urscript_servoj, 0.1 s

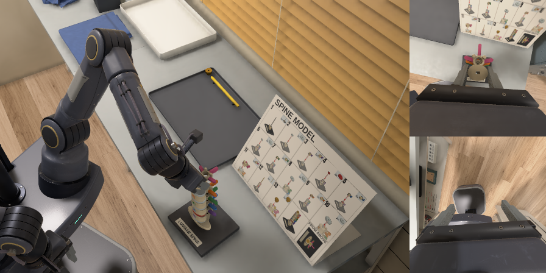R joints -20 8 3 104 -19 77 30, 370 -152 1042, 0 0 -100, 0 -100 0, 110. L joints -2 25 21 91 -58 84 -71, 497 249 1033, 16 48 -87, 95 -32 0, 43. Torso joints 466. Base. Camera 866 -298 1981, -35 55 -76, 85 53 -1
servoj([-0.3542, 0.1374, 0.0570, 1.8214, -0.3375, 1.3417, 0.5150]) # right
rq_move(0) # right
servoj([-0.0327, 0.4397, 0.3739, 1.5903, -1.0098, 1.4653, -1.2413]) # left
rq_move(156) # left
set_torso([0.466])
set_base([0.000, 0.000, 0.0000])

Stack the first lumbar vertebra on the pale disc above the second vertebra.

servoj([-0.0275, 0.4544, 0.3657, 1.6181, -1.0216, 1.4325, -1.2133]) # left
rq_move(168) # left
set_base([0.000, 0.000, 0.0003])
